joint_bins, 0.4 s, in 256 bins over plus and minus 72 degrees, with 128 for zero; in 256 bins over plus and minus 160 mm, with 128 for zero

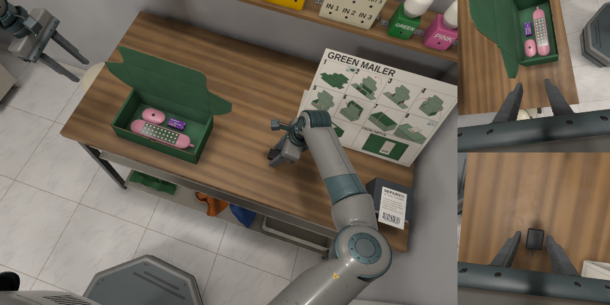R joints 94 34 -105 70 109 -73 -63, 734 -232 739, -2 21 -98, 100 9 0, 58. L joints 107 62 -89 90 109 -86 -57, 639 392 951, 19 -33 -93, -98 -8 -17, 50. Torso joints 517. Base. Camera 280 -209 1659, 39 13 -91, 41 -91 5

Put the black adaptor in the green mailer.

128 128 128 128 128 128 128 47 128 128 128 128 128 128 128 99 128 128 128 128
